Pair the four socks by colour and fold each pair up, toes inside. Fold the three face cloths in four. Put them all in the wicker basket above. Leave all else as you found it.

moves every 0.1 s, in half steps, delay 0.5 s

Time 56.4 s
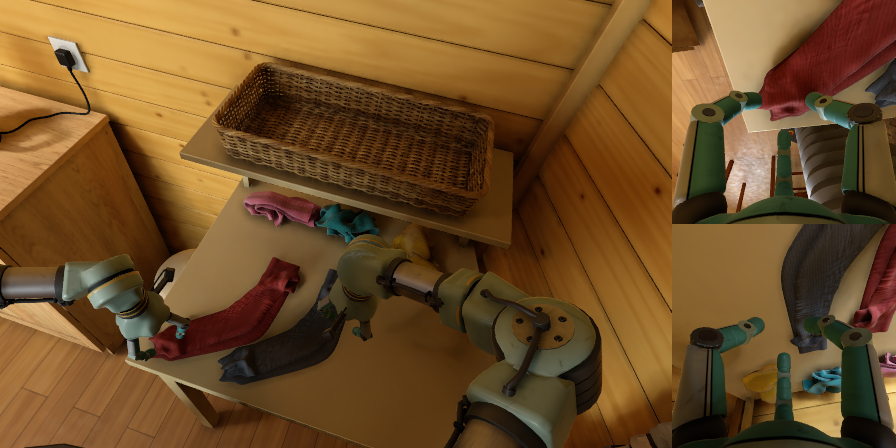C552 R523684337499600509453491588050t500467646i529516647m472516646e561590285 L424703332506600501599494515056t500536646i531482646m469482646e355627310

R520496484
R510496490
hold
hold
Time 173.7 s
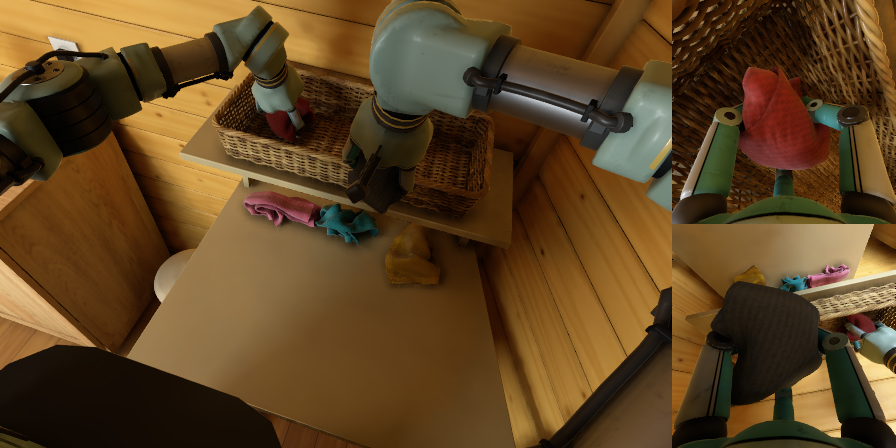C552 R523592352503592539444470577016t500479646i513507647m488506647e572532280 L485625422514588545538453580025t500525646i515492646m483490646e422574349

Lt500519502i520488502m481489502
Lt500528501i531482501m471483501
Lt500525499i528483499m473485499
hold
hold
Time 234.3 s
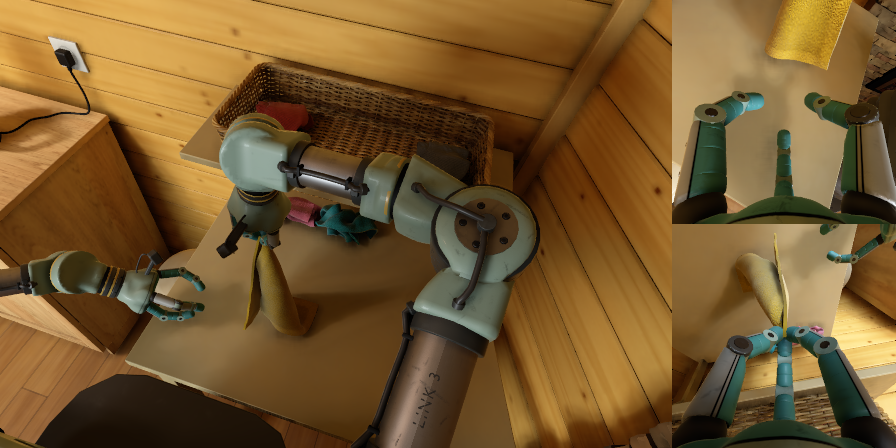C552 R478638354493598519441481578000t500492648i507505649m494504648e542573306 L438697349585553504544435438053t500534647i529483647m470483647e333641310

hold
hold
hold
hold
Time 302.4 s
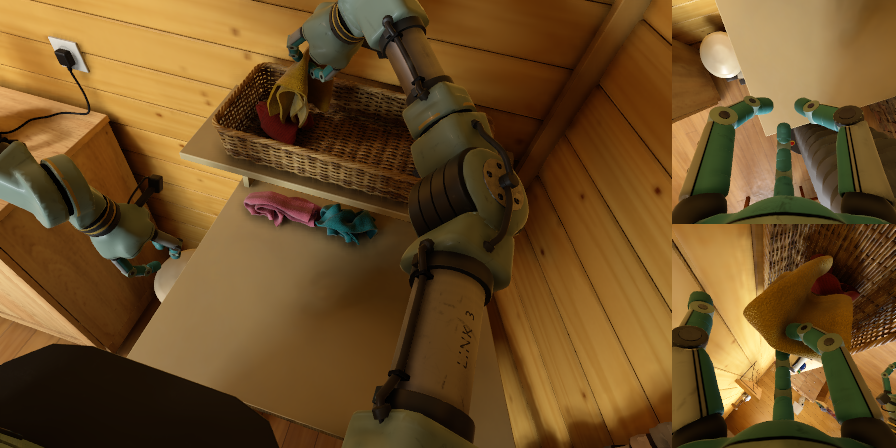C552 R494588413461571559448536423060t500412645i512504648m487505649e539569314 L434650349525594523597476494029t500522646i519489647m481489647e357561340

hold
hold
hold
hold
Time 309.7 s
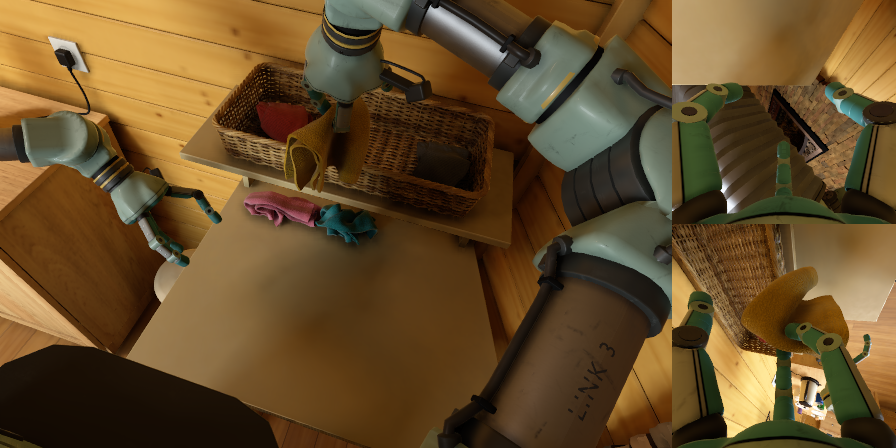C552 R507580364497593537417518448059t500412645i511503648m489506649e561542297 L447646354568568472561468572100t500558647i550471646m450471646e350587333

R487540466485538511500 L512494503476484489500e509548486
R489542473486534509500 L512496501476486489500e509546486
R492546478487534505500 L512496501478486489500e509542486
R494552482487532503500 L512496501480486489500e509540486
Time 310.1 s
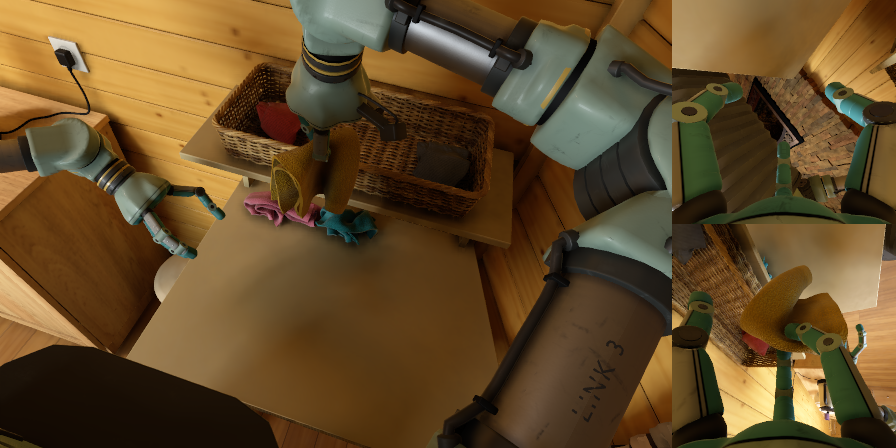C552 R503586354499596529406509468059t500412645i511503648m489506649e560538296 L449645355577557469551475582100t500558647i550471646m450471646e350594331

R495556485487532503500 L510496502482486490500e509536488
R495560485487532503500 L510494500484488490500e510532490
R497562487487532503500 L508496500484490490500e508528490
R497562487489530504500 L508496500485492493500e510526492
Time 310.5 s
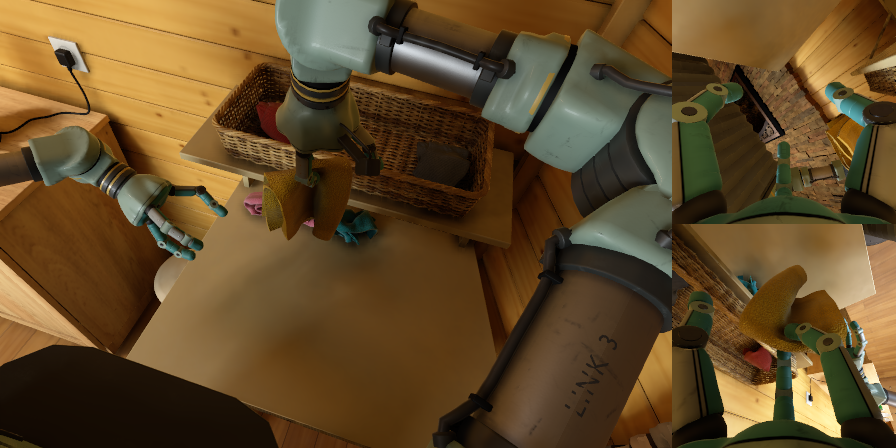C552 R501593349499598522401502488058t500412645i511503648m489506649e560538296 L451644356583547469542484589100t500558647i550471646m450471646e351602328

R498558489489528502500 L506496499487492493500e510524492
R498552489491524502500 L506496499491494496500
R498546491491520502500 L507496497493494496500e510522492
R498534491494516501500 L505496497495496497500
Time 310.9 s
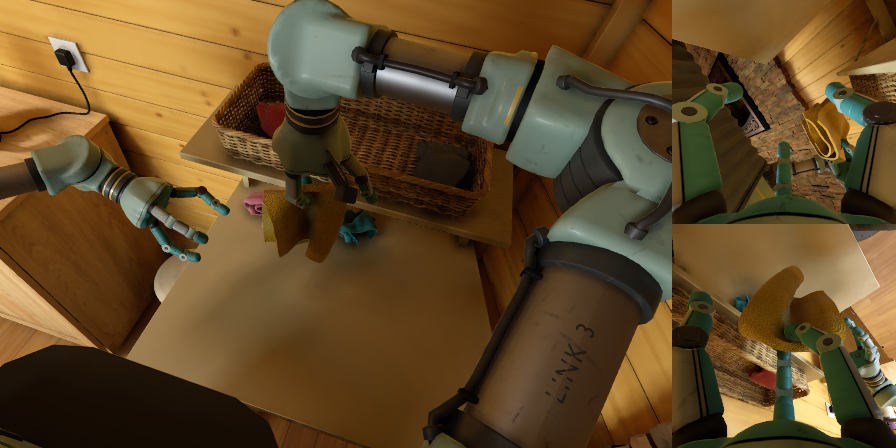C552 R500603347501599514400500507058t500412645i511503648m489507649e558540299 L453644357588538471535492594100t500558647i550471646m450471646e351608326

R499524494496510501500
Le509514498
hold
hold
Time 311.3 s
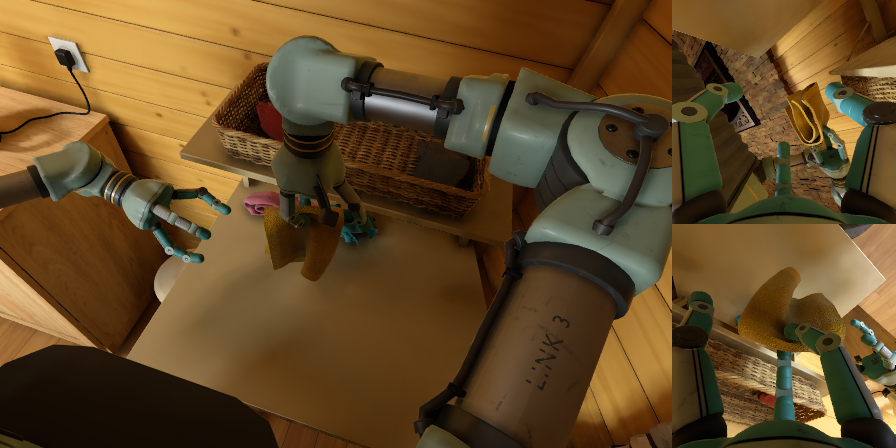C552 R499613345501600508403500522058t500412645i511503648m489507649e556544301 L454643357590533472530498595100t500558647i550471646m450471646e352611324

hold
L502496498500500500500
hold
hold
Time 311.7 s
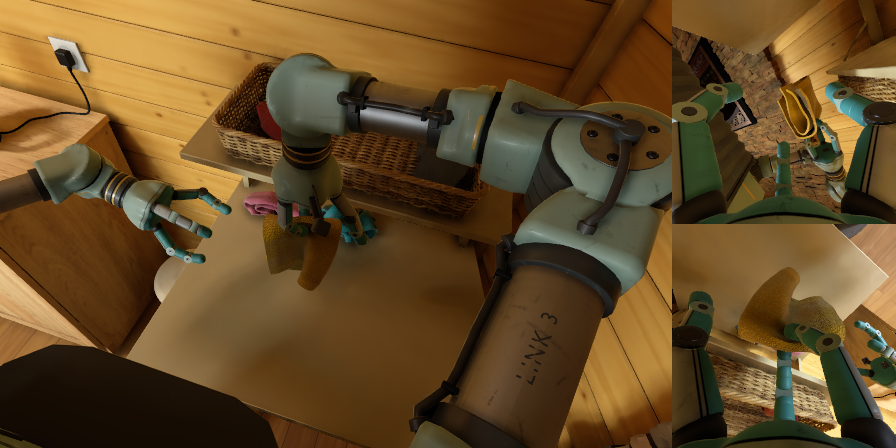C552 R499617345501600505404500528058t500412645i511503648m489507649e556547303 L454643357591531473529499596100t500558647i550471646m450471646e352614323

hold
hold
R502498498 L503496497
hold
hold
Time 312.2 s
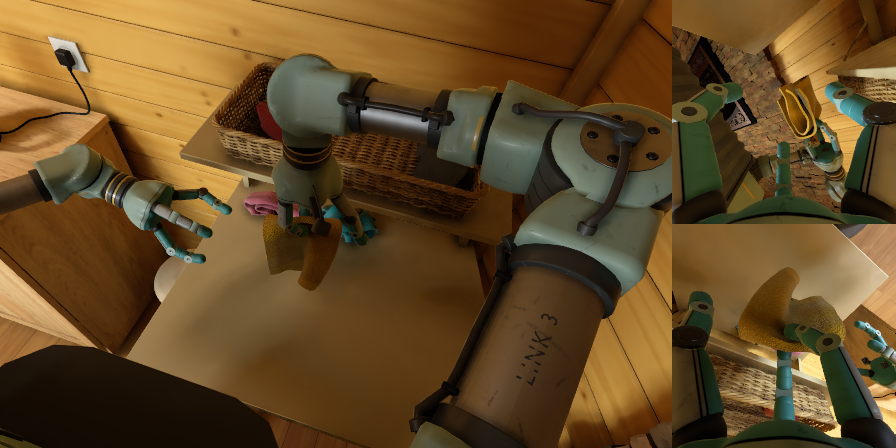C552 R499617345501600505404500528058t500412645i511503648m489507649e556547303 L454643357591531473529499596100t500558647i550471646m450471646e353614322

hold
R501498496
hold
L501496494t500504500i504498500m496498500
R501494494502502500500 L504494493498500498500t500512500i511494500m489494500
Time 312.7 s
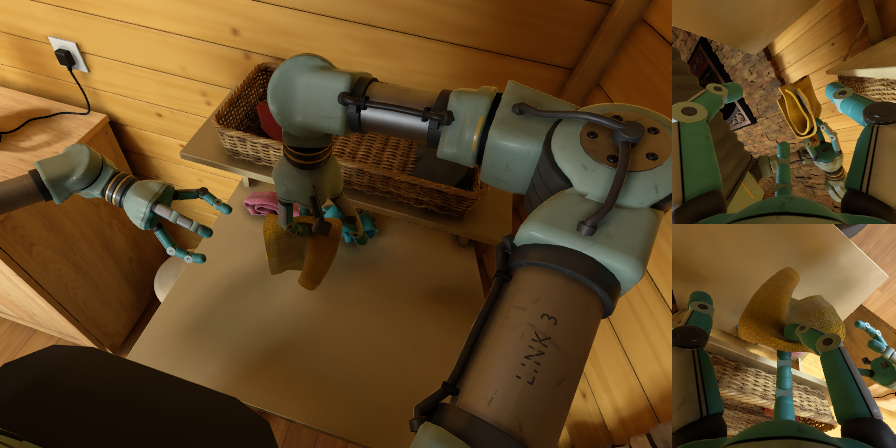C552 R499617345501600505404500528058t500412645i511503648m489507649e556547303 L454643358591531473529500596100t500558647i550471646m450471646e353614322

R504488493502502502500 L506488489499500496500t500519500i517491500m483491500e507514495
R506480489501502504500 L514480485498500491500e513526488
R509470486501500506500 L519474479497500487500t500509500i508496500e516536483
R512462480502500509500 L524466473494500482500t500503500e519544479
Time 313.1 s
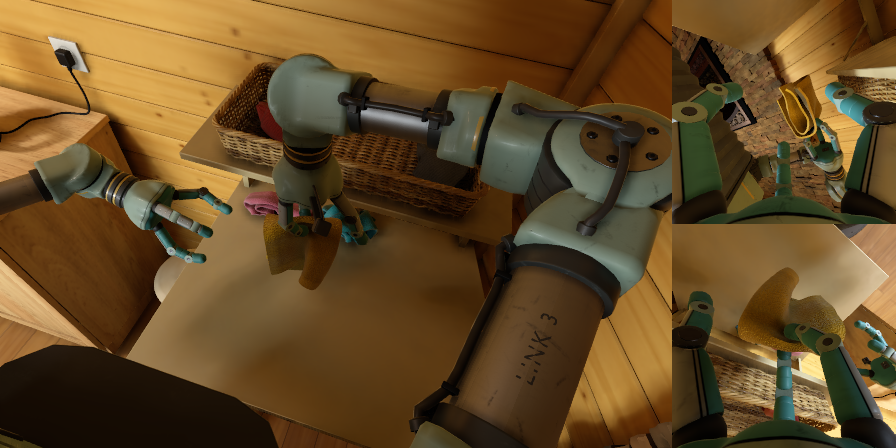C552 R499617345501600505404500528058t500412645i511503648m489507649e556547303 L454643357591531473529499596100t500558647i550471646m450471646e353614322

R517454479504500509500 L530460467492500478500t500500499e522550474
R518448475504500511500 L535452462491500474500t500499500e529558469
R518442473504500511500 L537448459492500472500e537566463
R518440471504500511500 L540444457490500469500e546572459
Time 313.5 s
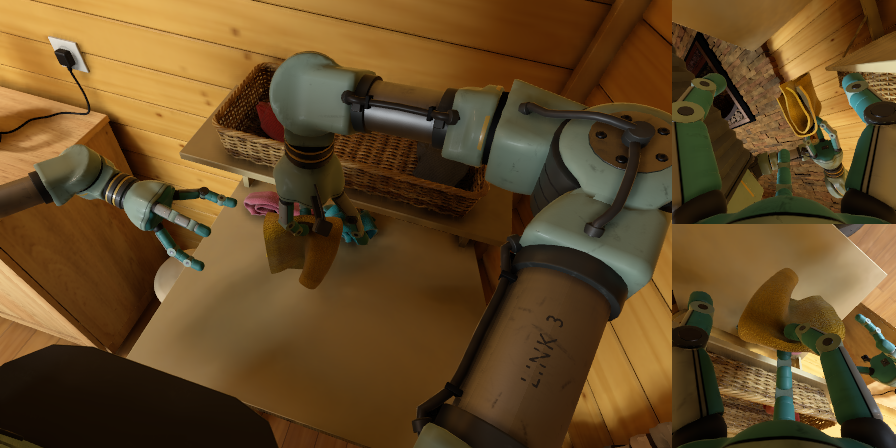C552 R499616344500600506404498529058t500412645i511503648m489507649e557546302 L455641356592528472529499596137t500577647i566462646m433462647e353616321

R519438469503500513500 L540444455491500467500e555576455
R521436470503500513500 L540442455491500467500e566578451
R521436470503500513500 L541442454491500467500e572574450
R520438472503500513500 L540442455491500467500e574568452
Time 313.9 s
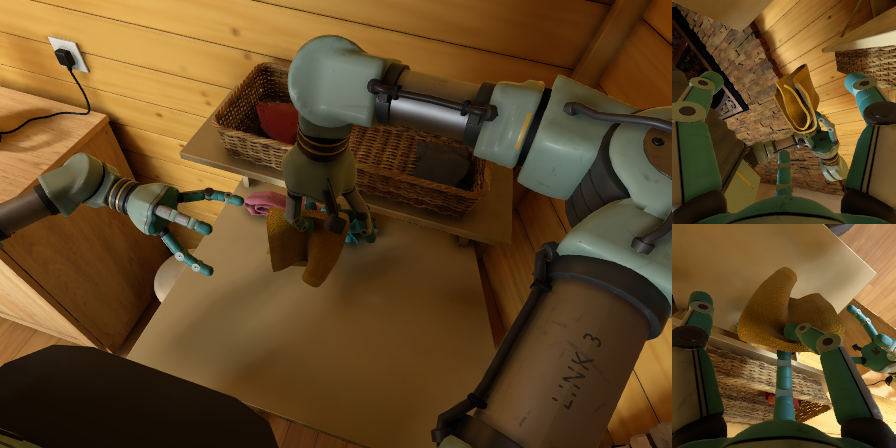C552 R501608341495600507404493529058t500412645i511503648m489507649e561543297 L460635351595515471529500596140t500578647i568461647m432461646e356624317

R518440473504500511500 L540444457490500469500e576560453
R518444475504500511500 L537448461490500469500
R515448477502500511500 L534452464491500474500
R513454478502500509500 L530460467493500476500
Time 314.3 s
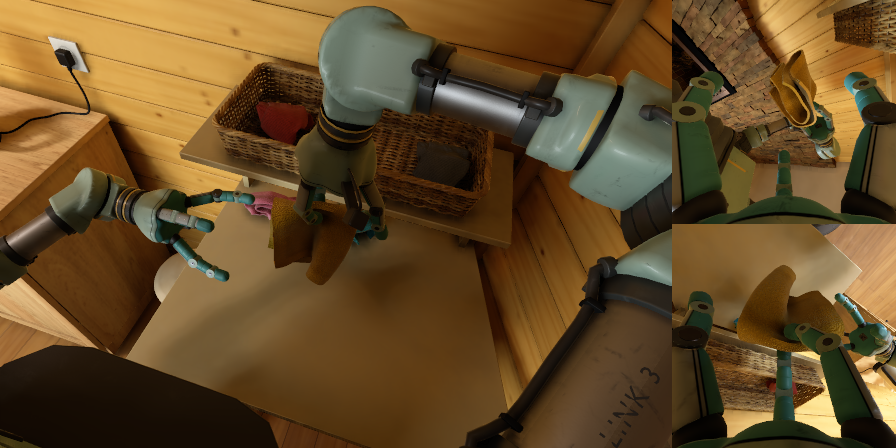C552 R504598337487599510405485528058t500412645i511503648m489507649e568540290 L467625344596496471529499596140t500578647i568461647m432461646e363636310

R510462482503500507500 L522464472494500480500
R507472485 L517474479497500485500
R504480491501500504500 L509480486498500491500
R501488494 L506488491499500496500
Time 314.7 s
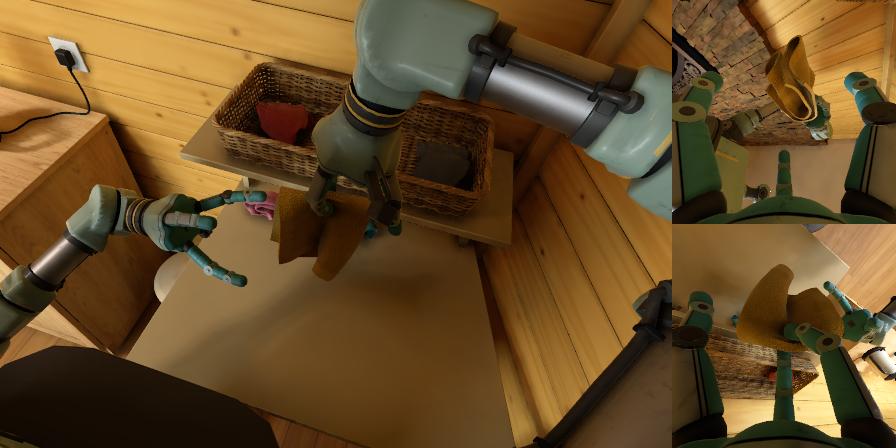C552 R507589333481597512407478528058t500412645i511503648m489507649e573537283 L473616338593478472529500596140t500578647i568461647m432461646e375646301

L501494494
R498496498
hold
hold
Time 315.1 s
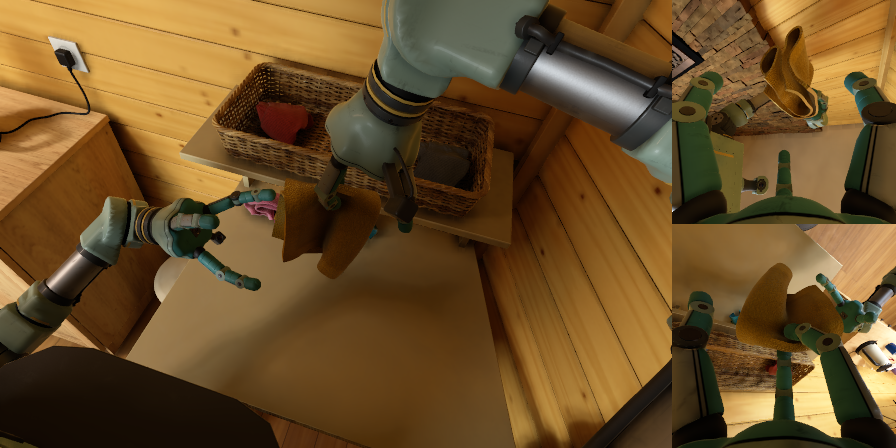C552 R509583330477596513407474528058t500412645i511503648m489507649e576535278 L477610334590467473529499596140t500578647i568461647m432461646e382650297

hold
hold
R497498497 L497498497
hold
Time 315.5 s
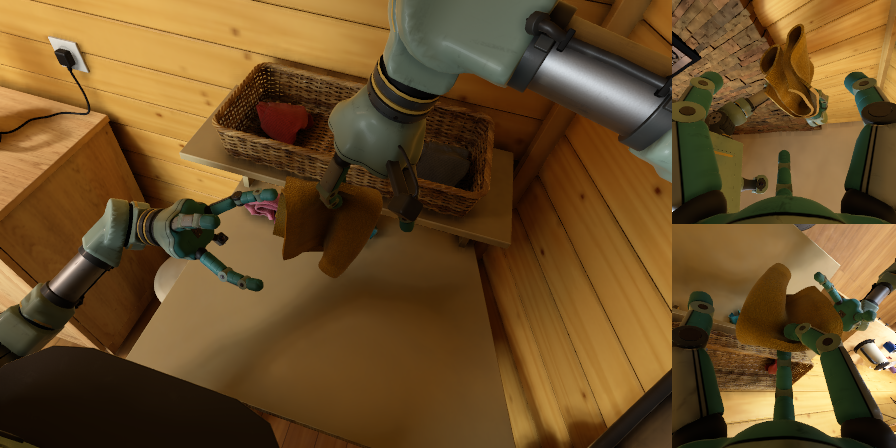C552 R509582330476596513408473528058t500412645i511503648m489507649e576535277 L478610333590466473529500596140t500578647i568461647m432461646e383651296

hold
hold
hold
Lt500511496i493504500m507504500
Lt500516494i481511504m519511504
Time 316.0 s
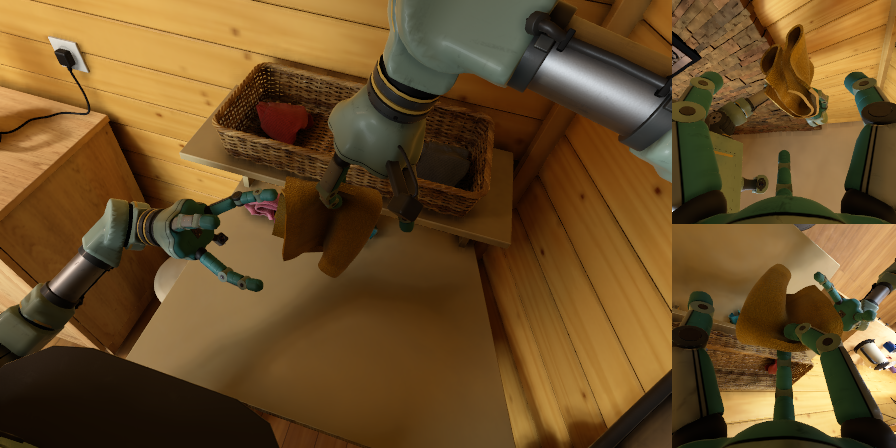C552 R509582330476596513408473528058t500412645i511503648m489507649e576535277 L478610333590466473529500596140t500578647i568461647m432461646e383651296

Li477513504m523513504
Lt500506497i477513502m523513502
Li480512499m521512499
Li485509498m516509498
Li489506497m511506497
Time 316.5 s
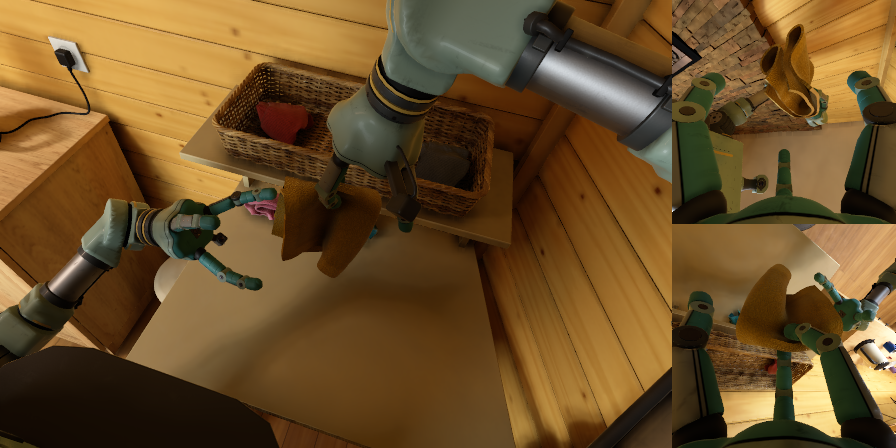C552 R509582330476596513408473528058t500412645i511503648m489507649e576535277 L477610333590466473529500596137t500584645i563464647m437464647e383651296

hold
Lt500501500
Lt500502499
Lt500503499
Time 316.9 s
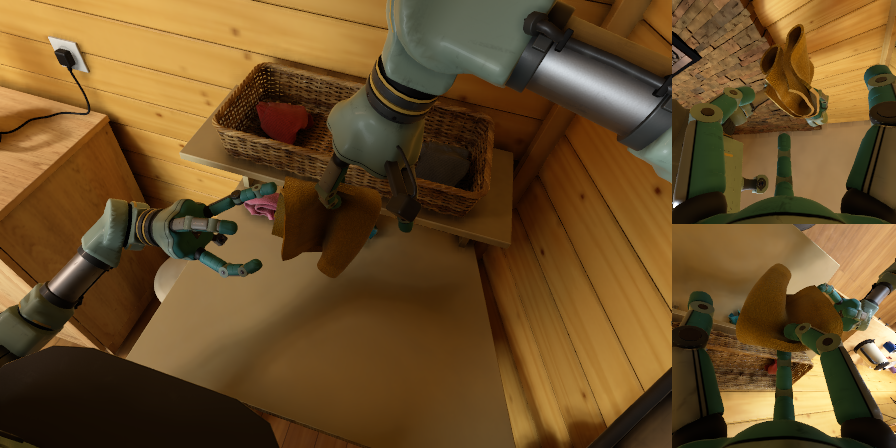C552 R509582330476596513408473528058t500412645i511503648m489507649e576535277 L477610333590466473529500596102t500593641i536479649m464480649e383651296

hold
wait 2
R497498497500504500500
R497498495500508500500 L501496496
R496498491500516500500 L501496494
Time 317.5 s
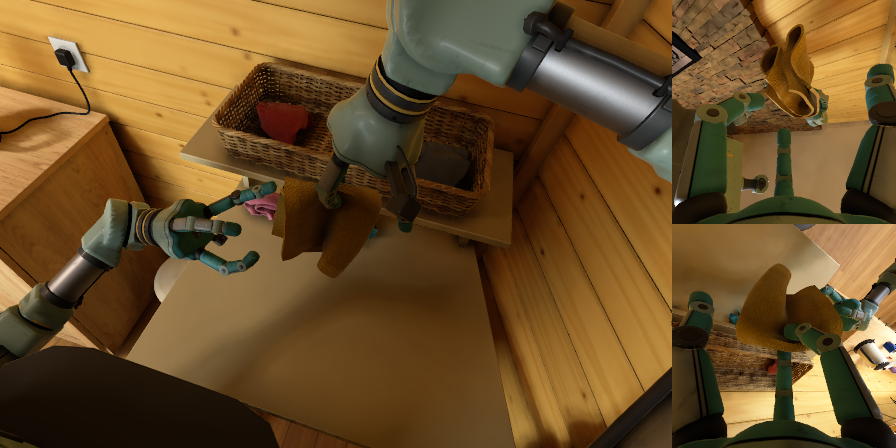C552 R509582330476596513408473528058t500412645i511503648m489507649e576535277 L477610333590466473529500596092t500597640i528484647m472484647e383651296

R497500487500524500500 L502494492
R496500483500532500500 L504494491
R496502481500536500500 L504492489
R496502481500540500500 L507492487
R494502480500544500500 L505492487
R494502480500544500500 L504492489
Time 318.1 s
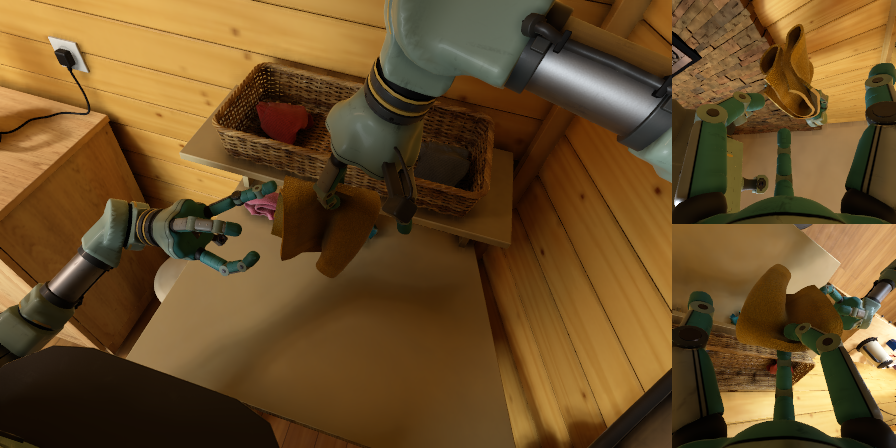C552 R509583330476596514409473531058t500412645i511503648m489507649e576534277 L478610333590466473529500596092t500597640i528484647m472484647e383651296

R494502480500542500500 L504492489
R496502481500538500500 L504492491
R496502483500534500500 L504494491
R497500487500526500500 L504494493
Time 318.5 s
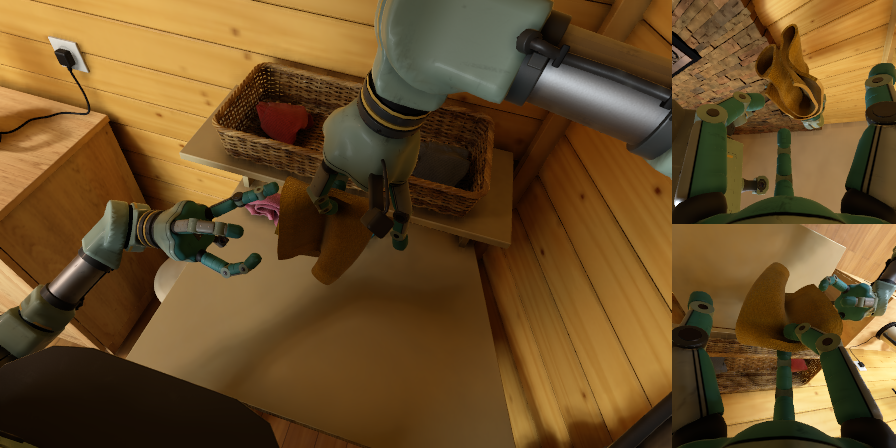C552 R508583327480596518417473548058t500412645i510502648m489507649e576531275 L479609332590466473529500596092t500597640i528484647m472484647e383651296

R496500491500518500500
R497498493500510500500 L501496496
hold
hold
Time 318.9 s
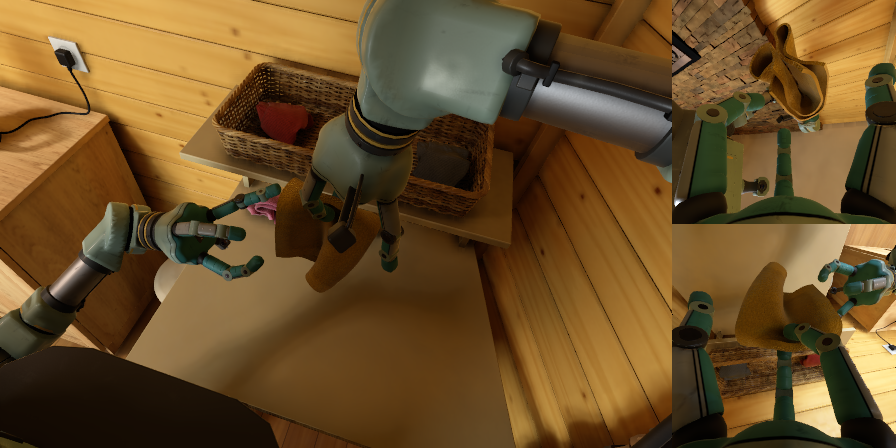C552 R508584325485596522431473567058t500412645i510502647m489507649e575527272 L480608330590466473529500596092t500597640i528484647m472484647e384651295

hold
hold
L506494493
L515490489
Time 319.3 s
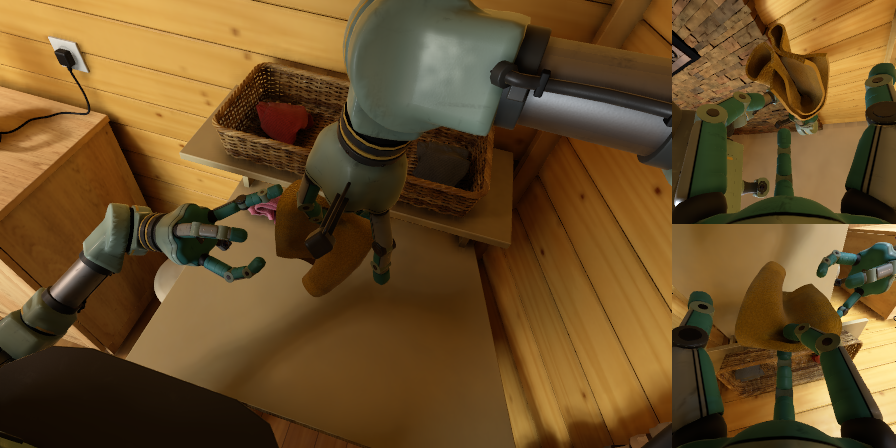C552 R508584323487596524440473575058t500412645i510502647m489507649e574524271 L480608329590466473529500596092t500597640i528484647m472484647e384652295

L528484484
L539480482
L545478481
L545480481
L543482489
L539486498
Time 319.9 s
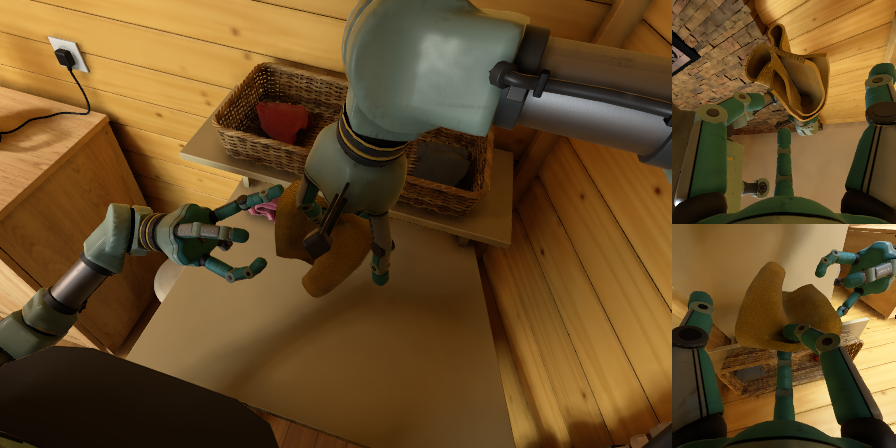C552 R507584323487596524440473576058t500412645i510502647m489507649e574524271 L481607329590466473529500596092t500597640i528484647m472484647e385652295

L537488510
L534490515
L527490516
L520492512
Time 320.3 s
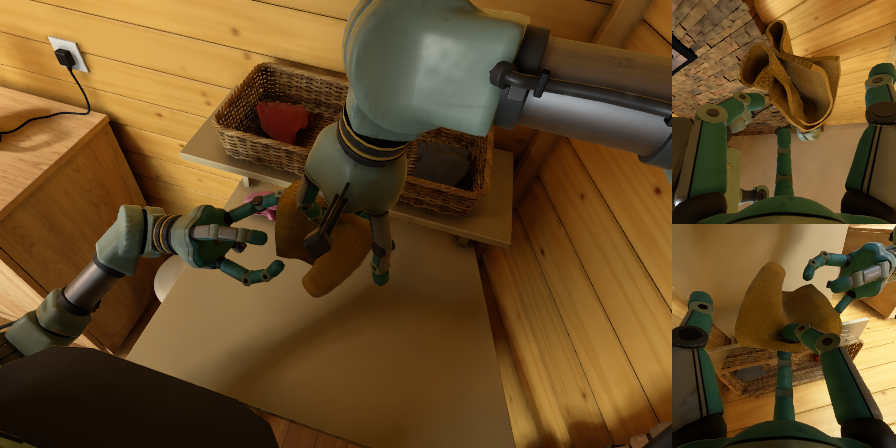C552 R508584323487596524440473576058t500412645i510502647m489507649e574524271 L488604326590466473529500596092t500597640i528484647m472484647e390652296

L511494506
L503496503
hold
hold
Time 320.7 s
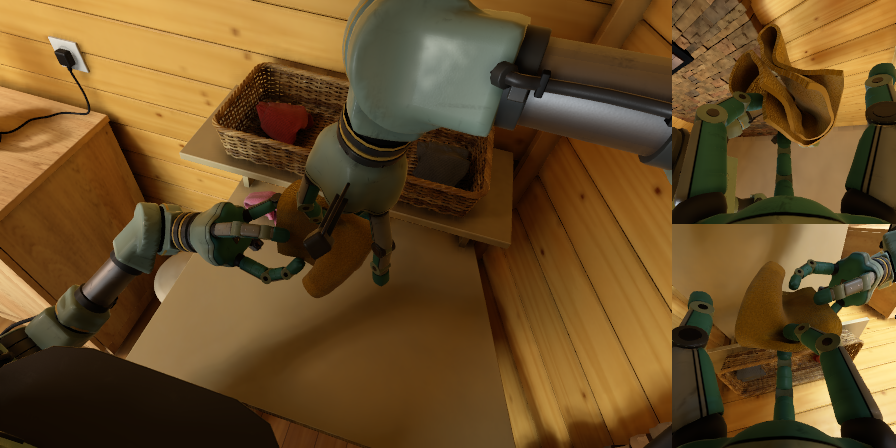C552 R508584323487596524440473576058t500412645i510502647m489507649e574524271 L495603327590466473529500596092t500597640i528483647m472484647e396652298

hold
hold
hold
Lt500483507i496503500m504502500
